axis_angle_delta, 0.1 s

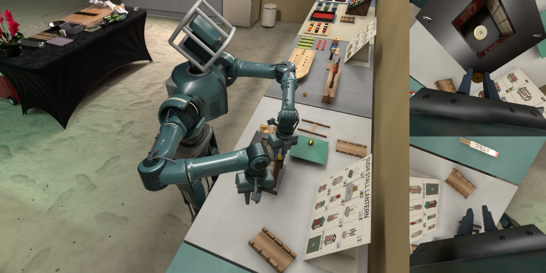R 398 -388 320, -1 1 -100, -86 -51 0, 21. L 430 -65 233, 0 0 -100, 79 62 0, 24. Base. Camera 502 -935 1086, -33 67 -66, 91 41 -4

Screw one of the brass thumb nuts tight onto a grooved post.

right position: 0.1 0.0 0.0
left position: 0.2 0.0 0.0; rotation: 0.02 -0.04 -1.00 11.5; gripper: 0.0
base: 0.0 0.0 0.0
